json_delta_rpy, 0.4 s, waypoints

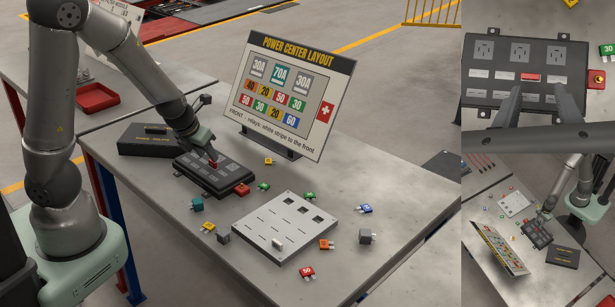R 436 -100 97, 44 -6 -89, -7 -100 4, 40. Base. Camera -341 -796 767, 66 52 -54, 59 -80 -5

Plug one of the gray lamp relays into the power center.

{"arm": {"position": {"x": -53.7, "y": -59.4, "z": 6.9}, "rotation": {"roll": -0.3, "pitch": 6.3, "yaw": 25.6}}}
